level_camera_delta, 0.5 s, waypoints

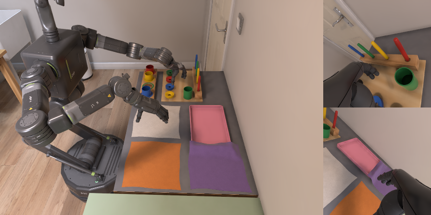R -68 679 688, 0 100 0, 99 0 12, 96, tips 15 -12 123, 21 106 124, 4 106 125, -13 107 122, -28 104 102. L 71 778 1111, -1 100 0, -71 0 -71, 78, tips 15 0 124, 24 -93 126, 6 -93 126, -10 -40 66, -22 -39 60. Base. Camera 891, -2 67 74, 100 4 0

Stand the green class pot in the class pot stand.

R500500499500500499500t500500500i500500500m500500500r500500500l500500500 L550508457499483499499t500501500i500500500m500500500r500500500l500500500 B500500500
